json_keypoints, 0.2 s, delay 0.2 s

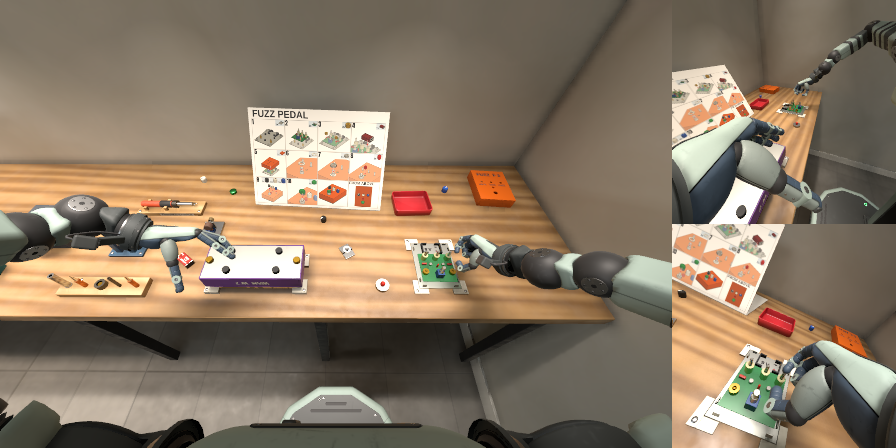R 456 -298 93, 8 43 -90, 98 -18 -1, 12, tips 14 22 91, 14 57 92, 5 36 62, -8 34 55. L 354 239 225, -56 -51 -66, -67 75 -1, 81, tips 13 10 103, 18 -89 104, 3 -89 105, -11 -90 102. Base. Head 0 52. Camera 129 0 646, 62 0 -78, 0 -100 0
{"right": {"points": [446.6, -349.7, 200.9, 440.2, -294.6, 93.3, 471.3, -300.4, 93.1], "thumb": [13.8, 22.4, 90.8], "index": [14.2, 57.1, 91.6], "middle": [5.3, 36.2, 62.1], "ring": [-8.3, 34.0, 55.4]}, "left": {"points": [420.7, 299.2, 304.2, 320.4, 276.0, 224.6, 387.5, 201.0, 225.6], "thumb": [12.6, 10.3, 103.3], "index": [17.8, -89.0, 104.3], "middle": [3.3, -89.5, 105.3], "ring": [-10.6, -90.1, 102.1]}, "base": [0.0, 0.0, 0.000], "head": [-0.001, 0.900]}

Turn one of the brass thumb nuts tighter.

{"right": {"points": [433.7, -382.0, 150.2, 441.2, -306.7, 55.7, 471.3, -316.5, 55.6], "thumb": [13.8, 22.3, 90.8], "index": [13.8, 57.2, 91.6], "middle": [5.3, 36.4, 61.6], "ring": [-8.3, 34.0, 55.1]}, "left": {"points": [420.6, 298.8, 304.3, 320.4, 275.6, 224.7, 387.5, 200.7, 225.6]}, "head": [-0.002, 0.899]}
